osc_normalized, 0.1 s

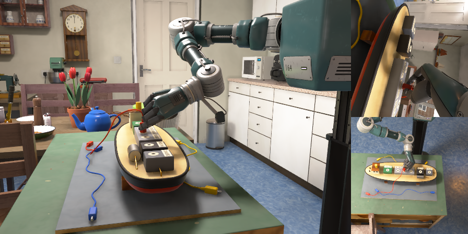R 493 -58 958, 69 -43 -58, 55 84 3, 2, tips 15 35 124, 16 58 126, 6 45 62, -10 43 56, -22 42 51. Camera 496 733 1136, -11 -98 -19, -99 11 0

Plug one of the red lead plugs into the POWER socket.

[0.002, -0.001, 0.009, 0.000, 0.000, 0.000, 1.00, 0.000, 0.000, 0.000, 0.000, 0.000, 0.000, 0.000, 0.000, 0.000, 0.000, 0.000, 0.000, 0.000, 0.000, 0.000]
